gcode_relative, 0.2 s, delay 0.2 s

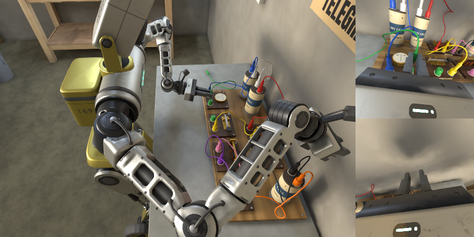R 614 -280 373, 82 0 -58, -1 -100 0, 24. L 383 220 102, 97 -18 -15, -18 -98 0, 10. Base. Camera 209 -582 845, 1 66 -75, 100 -4 -2

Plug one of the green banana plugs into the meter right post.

T2 G91 G1 X0.0 Y1.9 Z-6.1 A0.0 B0.0 C0.0 S0.3
